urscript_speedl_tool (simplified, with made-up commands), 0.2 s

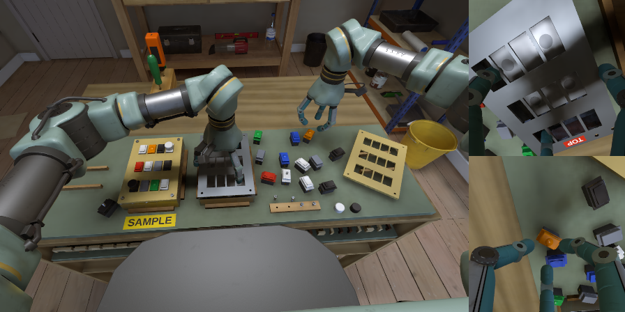R 246 479 503, 0 100 0, -56 0 -83, 38, tips 0 -27 146, 23 14 147, -23 13 147. L -28 507 372, 0 100 0, -100 0 -6, 129, tips 0 77 147, 60 -35 149, -60 -35 148. Base. Head -4 52. Camera 577, 0 79 61, 100 0 0

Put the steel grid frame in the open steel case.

right: speedl(in_tool([0.000, 0.000, 0.000, 0.00, 0.00, 0.00]), a=5)
right: rq_move(187)
right: set_thumb([0.000, 0.000, 0.000])
right: set_index([0.000, 0.000, 0.000])
right: set_middle([0.000, 0.000, 0.000])
left: speedl(in_tool([0.004, 0.001, 0.007, 0.02, -0.02, -0.02]), a=5)
left: rq_move(52)
left: set_thumb([0.000, 0.000, 0.000])
left: set_index([0.000, 0.000, 0.000])
left: set_middle([0.000, 0.000, 0.000])
set_base([0.000, 0.000, 0.00])
set_head([0.00, 0.00])
